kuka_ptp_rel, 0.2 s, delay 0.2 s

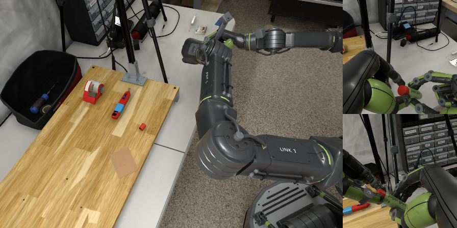R joints 85 -4 -81 69 -144 31 -82, 572 278 1015, 8 82 -57, 93 15 34, 13, tips 15 33 124, 24 61 125, 6 62 125, -10 43 56, -22 42 50. L joints -28 118 32 108 81 -38 98, 555 307 1044, 38 -55 -75, -82 -58 1, 5, tips 16 -33 124, 16 -61 126, 7 -44 68, -10 -42 61, -21 -41 55. Torso joints 315. Camera -65 676 1658, 56 -22 -80, -41 -91 -4

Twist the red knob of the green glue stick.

R: GRIP(0.0)
L: GRIP(0.0)
L: SET_thumb({thumb_x -2.9, thumb_y -2.1, thumb_z 0.4})
L: SET_index({index_x 2.6, index_y 1.3, index_z 0.5})
